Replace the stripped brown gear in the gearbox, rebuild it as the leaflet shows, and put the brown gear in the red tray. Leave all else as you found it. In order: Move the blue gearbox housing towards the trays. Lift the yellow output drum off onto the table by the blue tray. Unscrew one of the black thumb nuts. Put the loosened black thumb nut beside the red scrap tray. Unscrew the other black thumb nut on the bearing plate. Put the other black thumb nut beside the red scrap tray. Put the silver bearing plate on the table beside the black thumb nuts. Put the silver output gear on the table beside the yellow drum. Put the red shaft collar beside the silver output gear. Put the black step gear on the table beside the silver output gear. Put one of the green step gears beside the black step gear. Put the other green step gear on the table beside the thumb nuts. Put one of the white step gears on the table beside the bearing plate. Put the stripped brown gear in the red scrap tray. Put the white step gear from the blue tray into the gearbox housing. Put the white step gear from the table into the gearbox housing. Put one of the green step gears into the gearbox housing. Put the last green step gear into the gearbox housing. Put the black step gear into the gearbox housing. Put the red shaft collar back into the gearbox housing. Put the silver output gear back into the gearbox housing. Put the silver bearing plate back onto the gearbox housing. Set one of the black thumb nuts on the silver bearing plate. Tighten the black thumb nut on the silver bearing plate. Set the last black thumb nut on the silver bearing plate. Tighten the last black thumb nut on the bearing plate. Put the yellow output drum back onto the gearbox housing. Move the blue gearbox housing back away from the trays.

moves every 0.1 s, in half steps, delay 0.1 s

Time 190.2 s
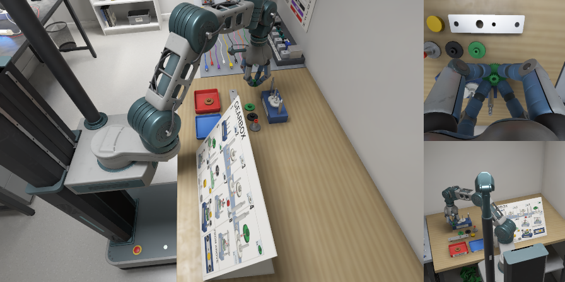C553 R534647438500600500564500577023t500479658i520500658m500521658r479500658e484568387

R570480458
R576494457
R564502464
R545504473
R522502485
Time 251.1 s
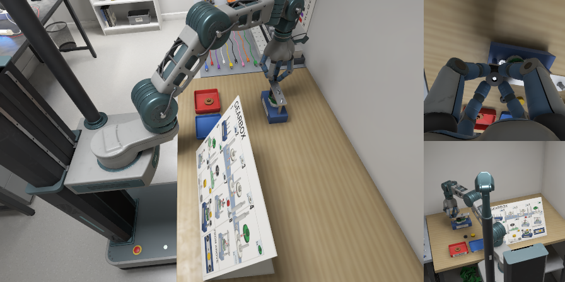C553 R553644438500600500451500413027t500478657i523500658m500523658r477500658e492573400

hold
Ri503500500m500501500
Rt500499500m500501500
R500500498500492500500
R500500500500454500500t500499500
R500500500500414500500
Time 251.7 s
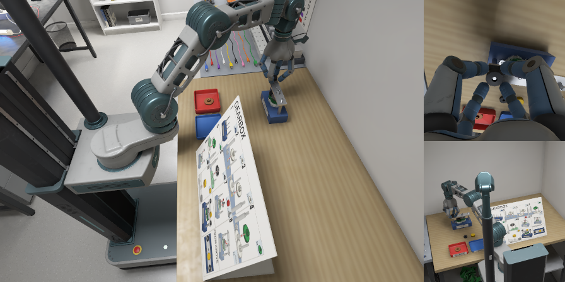C553 R553644438500600500453500412034t500474657i527500658m500526657r474500658e492573400

R500500500500392500500
R500500500500388500500
R500500498500388500500
R500500498500388500500
R500500500500388500500
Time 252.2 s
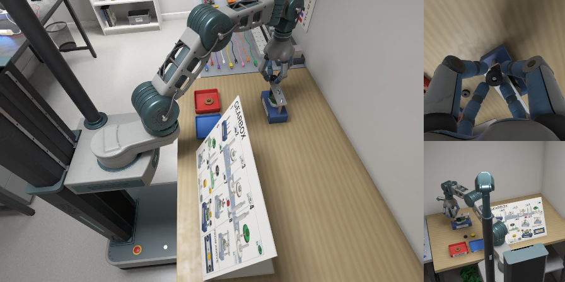C553 R553644438500600500541500409035t500473657i527500658m500527657r474500658e493574399

R500500500500390500500
R500500500500388500500
R500498500500388502500e509514489
R500500500500388502500
R500500500500390500500
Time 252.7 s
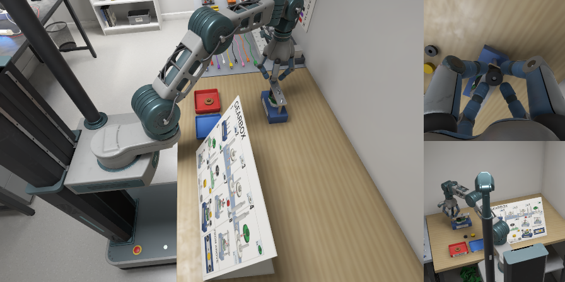C553 R553644438500600500599500488035t500473657i527500658m500527657r474500658e494575397

R500500500500390500500
R500500500500388500500
R500500500500388500500
R500500500500388500500
R500500500500388500500
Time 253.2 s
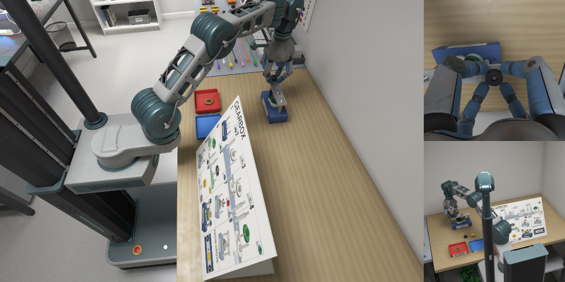C553 R553644438500600500562500578035t500473657i527500658m500527657r474500658e495577395

R500500500500390500500
R500500498500390500500
R500500498500388500500
R500500500500388500500
R500500500500388500500
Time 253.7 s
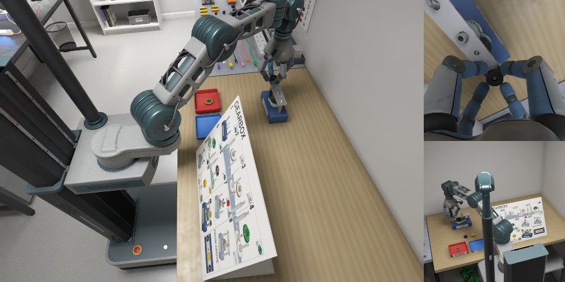C553 R553644438500600500466500594035t500473657i527500658m500527657r474500658e496579394

R500498500500388500500
R500500500500388500500
R500500500500390500500
R500500500500396500500
R500500500500434498500
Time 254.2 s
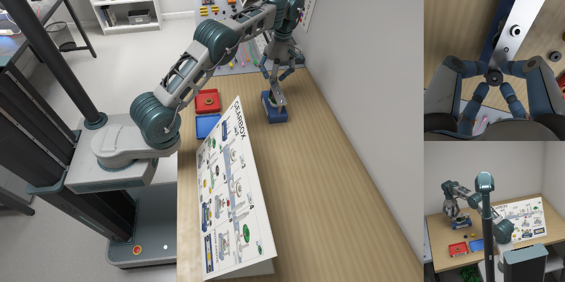C553 R554644438500600500404500529035t500473657i527500658m500527657r474500658e497581393

R500500500500476500500
hold
hold
hold
Rt500505500i494500500m500495500r505500500
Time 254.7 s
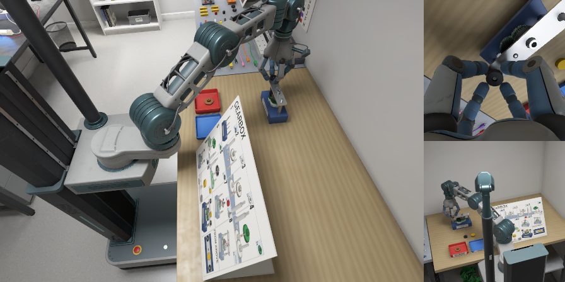C553 R554644438500600500400500490035t500473657i527500658m500527657r474500658e497582393

hold
Rt500505500i494500500m500495500r505500500
Rt500505500m500499500r505500500
Rt500503499i494500498m500495498r505500498
Rt500507496i487500493m500488494r512500494
Rt500510494i482500490m500483491r516500491
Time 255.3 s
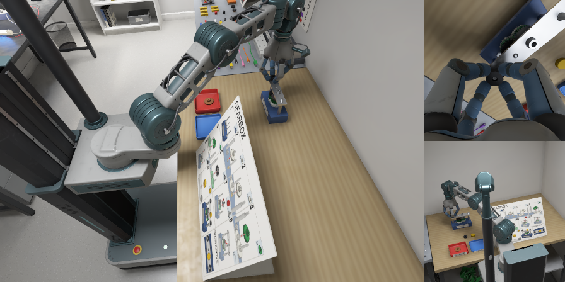C553 R554644438500600500400500491026t500478658i522500658m500523658r478500658e497582393

Rt500507496i486500493m500487494r513500494
R500498500500506500500
R500498500500544498500
R500498500500586498500
R500498500500608500500t500508497i486500493m500487494r513500493e498492500
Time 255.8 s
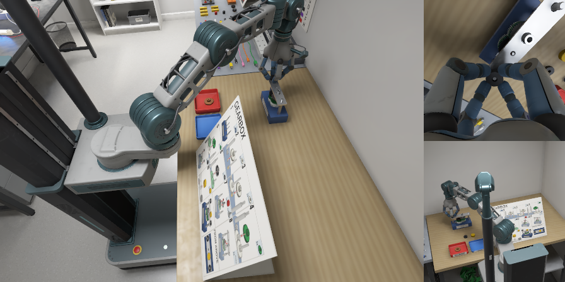C553 R553644438500600500401500512025t500479657i522500657m500522657r479500657e497582394

R500500500500612500500t500509496i484500492m500485493r515500492
R500500500500612500500t500510495i482500491m500483492r517500491
R500498500500612500500m500482491r517500491
R500498500500612500500
R500498500500612500500i481500491
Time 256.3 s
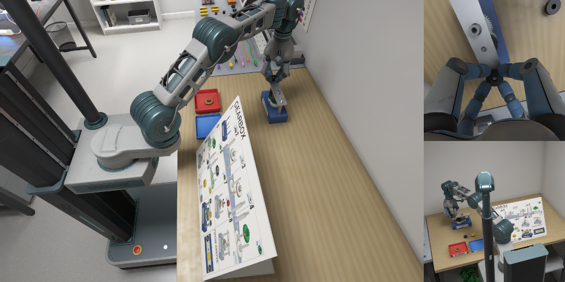C553 R553644438500600500458500591024t500479656i521500657m500522657r479500657e496580394

R500498500500612500500e498496500
R500498500500612500500
R500498500500612500500
R500498500500612500500
R500498500500612500500
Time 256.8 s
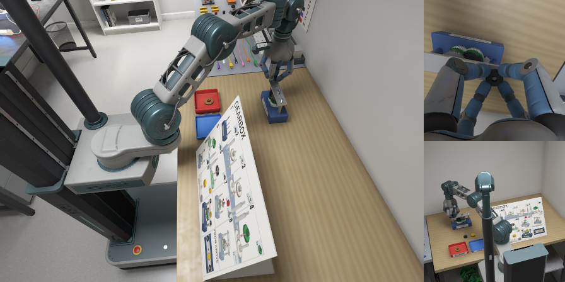C553 R553644438500600500556500583024t500479656i521500657m500522657r479500657e496578395

R500498500500612500500e500498502
R500498500500612500500
R500498500500610500500
R500498500500612500500
R500498500500612500500
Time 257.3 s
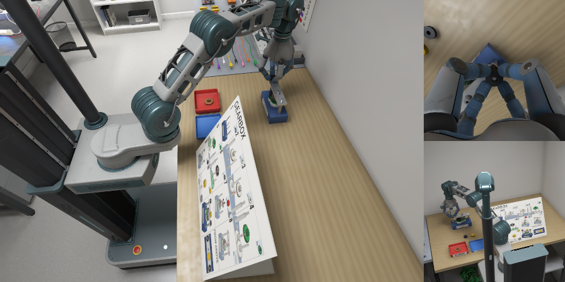C553 R553644438500600500600500506024t500479656i521500657m500522657r479500657e495576396

R500498500500612500500
R500498500500612500500
R500498500500612500500
R500498500500612500500e498498504
R500498500500612500500
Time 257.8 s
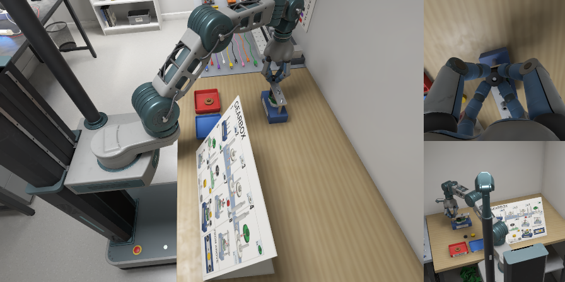C553 R553644438500600500548500412024t500479656i521500657m500522657r479500657e493574398

R500498500500610500500
R500498500500610500500
R500498500500604500500t500508497i486500493m500487494r514500494
R500498500500568500500t500503499i495500498m500495498r505500498
Rt500499500i501500500m500501500r499500500
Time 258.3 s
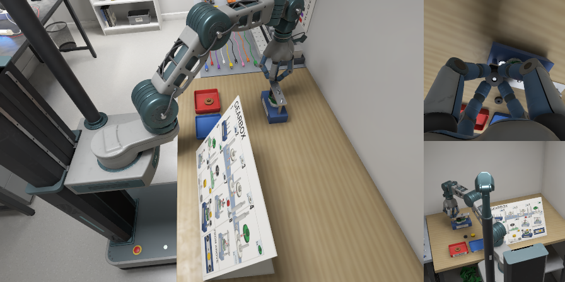C553 R553644438500600500461500408024t500479656i521500657m500522657r479500657e492573400

Rt500497500i503500500m500503500r497500500
Rt500497500i503500500r497500500
hold
hold
Ri502500500m500501500r498500500
R500500498500494500500t500499500
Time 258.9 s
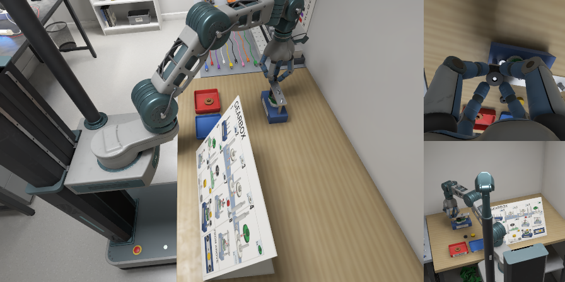C553 R553644438500600500451500413031t500475657i525500658m500525657r475500657e492573400

R500500498500456500500
R500500500500414500500t500498501m500501501
R500500500500392500500m500501500
R500500500500388500500
R500500500500388500500
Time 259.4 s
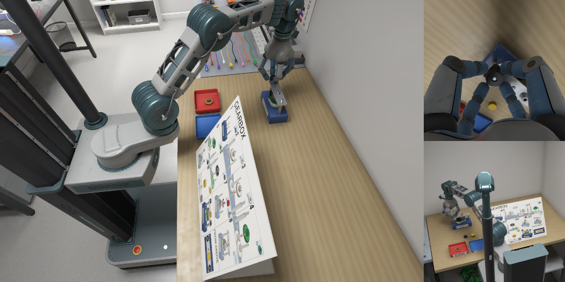C553 R553644438500600500511500401035t500473658i527500658m500526657r473500657e493574399

R500500500500388500500
R500500500500388500500
R500500498500388500500e507508487
R500500500500388500500
R500500498500390500500
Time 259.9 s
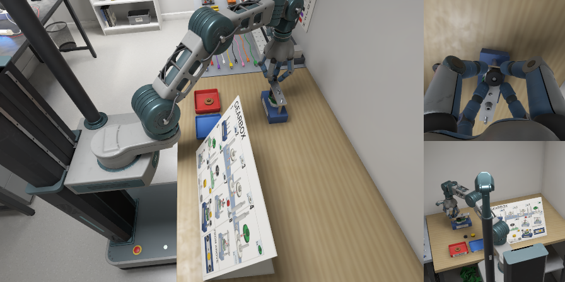C553 R553644438500600500591500458035t500473658i527500658m500527657r473500657e494575397

R500498500500388500500
R500500500500388500500
R500500500500388500500
R500500500500390502500
R500500500500390500500
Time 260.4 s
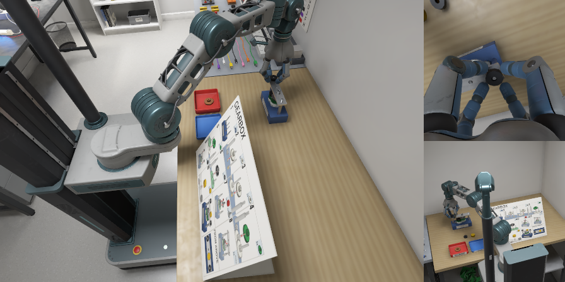C553 R553644438500600500583500556035t500473658i527500658m500527657r473500657e495576395

R500500498500388500500
R500498500500388500500
R500500500500388500500
R500502500500388500500
R500500500500390500500
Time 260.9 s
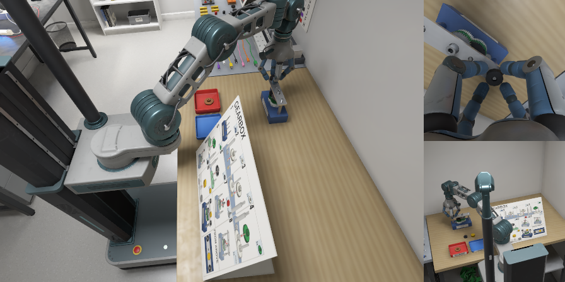C553 R553644438500600500495500600035t500473658i527500658m500527657r473500657e496578394

R500498500500390500500
R500500500500388498500
R500500500500388498500
R500500500500388500500
R500500500500388500500
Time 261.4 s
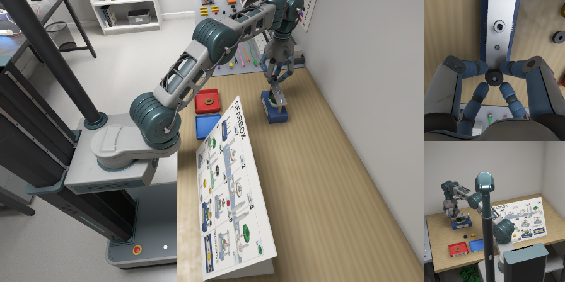C553 R553644438500600500412500548035t500473658i527500658m500527657r473500657e496581393

R500500500500396500500
R500498500500434500500
R500500500
hold
hold
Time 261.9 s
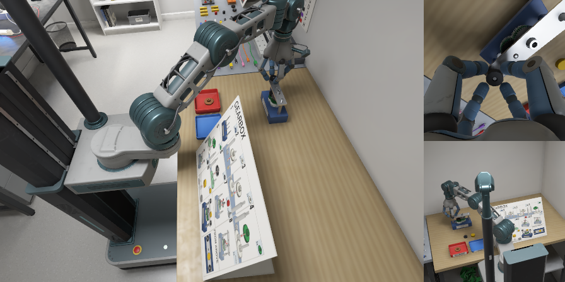C553 R554644438500600500401500490035t500473658i527500658m500527657r473500657e497582393

Rt500506500i494500500m500496500r505500500
hold
Rt500506499m500496500r505500500
Rt500506500i499500500m500496501r501500500
Rt500503499i495500498m500497499r504500498
Rt500507497i488500495m500490496r511500495
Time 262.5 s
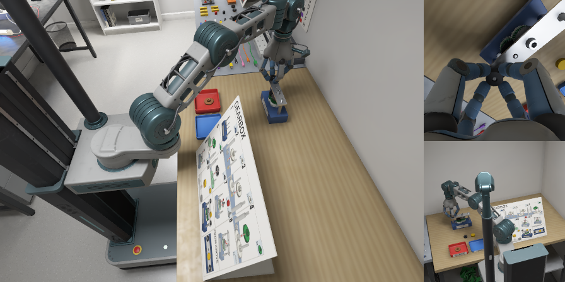C553 R554644438500600500400500491026t500479658i523500658m500523658r476500658e497582393

Rt500511493i481500490m500484491r518500491
Rt500512494i480500490m500482491r519500491
R498500500500506500500
R498498500500544500500
R498498500500586500500e498496500
R500500500500608500500
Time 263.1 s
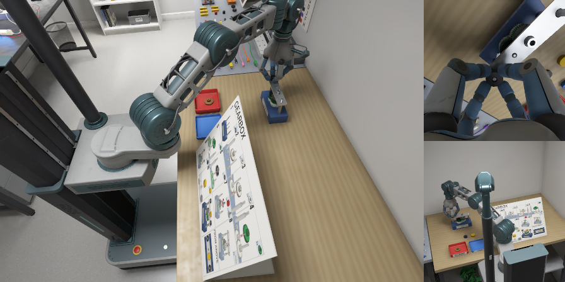C553 R554644438500600500400500503023t500480657i521500657m500522657r478500657e497582393

R500500500500612500500
R500498500500612500500e500496502
R500498502500612500500
R500498502500612500500
R500498502500612500500
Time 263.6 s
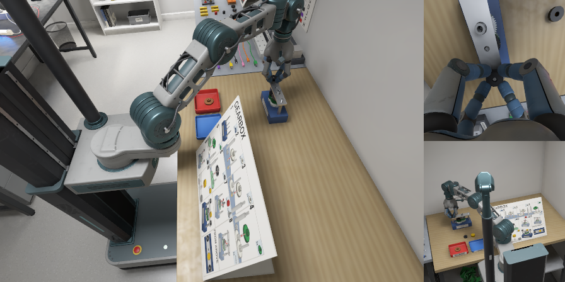C553 R553644438500600500449500586023t500480657i521500657m500522657r478500657e496580393

R500500502500612500500e498496502
R500498502500612500500
R502498500500612500500
R502500500500612500500
R502500500500612500500e500498502
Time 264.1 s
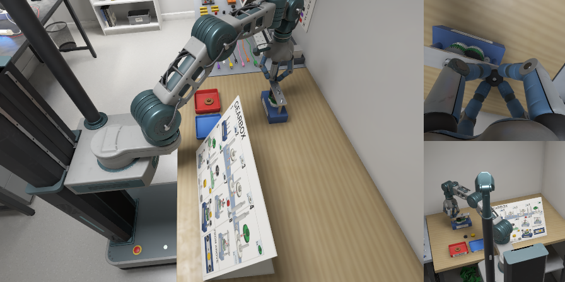C553 R553644438500600500547500588023t500480657i521500657m500522657r478500657e496578395

R502498500500612500500
R502498500500612500500
R502500500500612500500
R502500500500612500500
R502498500500612500500
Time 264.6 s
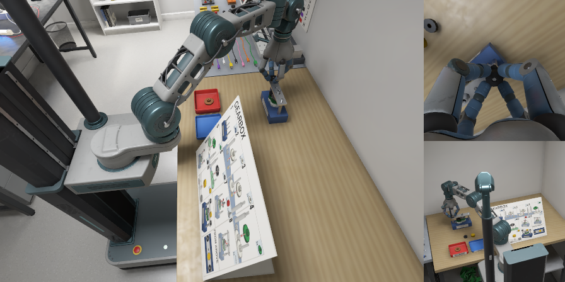C553 R553644438500600500599500516023t500480657i521500657m500522657r478500657e495577396

R502500500500612498500e496494502
R502500500500612498500
R502498498500612500500
R500500498500612500500
R500500498500612500500
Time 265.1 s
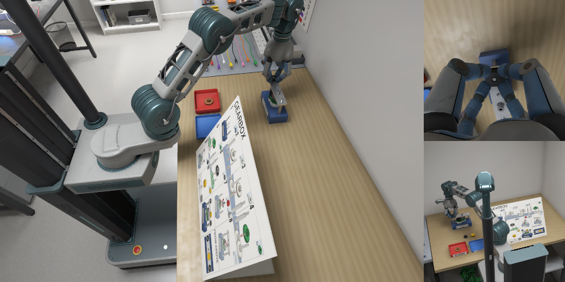C553 R553644438500600500557500418023t500480657i521500657m500522657r478500657e494575397

R500498498500612500500
R500500498500612500500
R500500498500604500500t500508496i486500493m500487493r514500493
R500498498500566500500t500503499i495500498m500495498r505500498
Rt500499500i501500500m500501500r499500500
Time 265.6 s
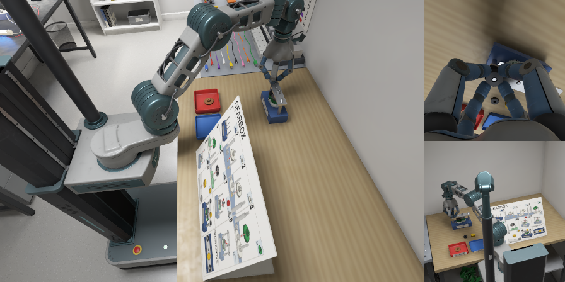C553 R554645438500600500461500408024t500480657i521500657m500522657r478500657e493573399

R500500500500504500500t500497500i503500500m500503500r497500500
Rt500496500i504500500m500504500r496500500
hold
Rt500497500i503500500m500501500
Rm500501500
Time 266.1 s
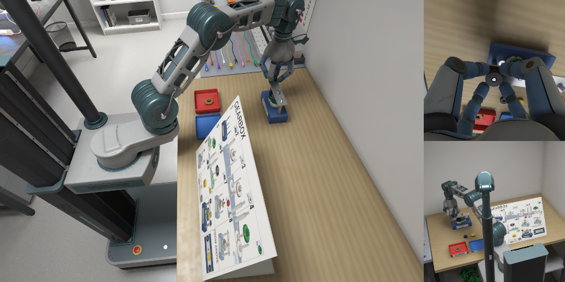C553 R554645438500600500451500413033t500475658i525500658m500526657r473500657e493573400

R498498500500492500500
R498498500500454500500
R500500500500414500500
R502500498500392500500
R500500500500388500500
